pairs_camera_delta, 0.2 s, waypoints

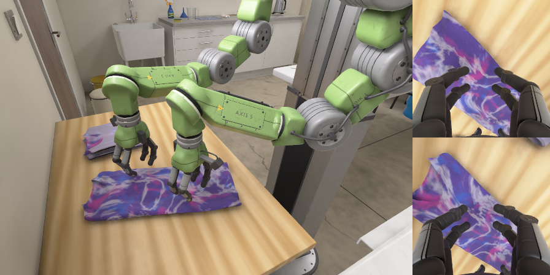R -206 82 682, -1 83 56, 60 -44 67, 46, tips 19 -32 147, 18 30 146, -18 30 147, -18 -30 146. L -40 134 610, -1 83 56, -60 45 -66, 45, tips 19 31 147, 18 -30 147, -18 -29 146, -18 29 147. Base. Camera 518, 1 -82 -57

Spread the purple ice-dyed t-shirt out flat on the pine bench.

R: position x=+21 y=-4 z=+9 rotation rx=-0.1 ry=+10.5 rz=+7.4 grip=+1 thumb thumb_x=+0 thumb_y=+0 thumb_z=+0 index index_x=+0 index_y=+1 index_z=+0 middle middle_x=+0 middle_y=+1 middle_z=+0 ring ring_x=+0 ring_y=-1 ring_z=+0 | L: position x=-18 y=+6 z=-8 rotation rx=+0.1 ry=+10.6 rz=+7.2 grip=+1 thumb thumb_x=+0 thumb_y=+0 thumb_z=+0 index index_x=+0 index_y=-2 index_z=+0 middle middle_x=+0 middle_y=-2 middle_z=+0 ring ring_x=+0 ring_y=+2 ring_z=+0 | base forward=+0 left=-1 turn_left=+0.0
